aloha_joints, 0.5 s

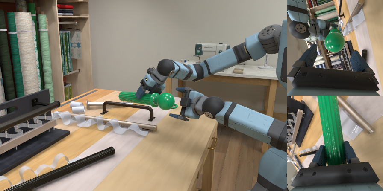R joints 48 44 -46 99 -152 93 119, 684 -394 202, 47 -35 -81, -88 -18 -44, 49. L joints 50 8 -62 83 -98 25 -151, 628 -179 228, 26 -95 -15, 38 24 -89, 94. Torso joints 437. Camera 1147 711 546, -37 -89 -27, -92 39 0
[0.864, 0.131, -1.080, 1.446, -1.702, 0.432, -2.635, 1.00, 0.837, 0.773, -0.809, 1.721, -2.654, 1.628, 2.072, 0.53, 0.437]

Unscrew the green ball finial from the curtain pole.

[0.885, 0.036, -1.089, 1.329, -1.677, 0.416, -2.689, 1.00, 0.837, 0.774, -0.808, 1.725, -2.654, 1.632, 2.073, 0.42, 0.437]
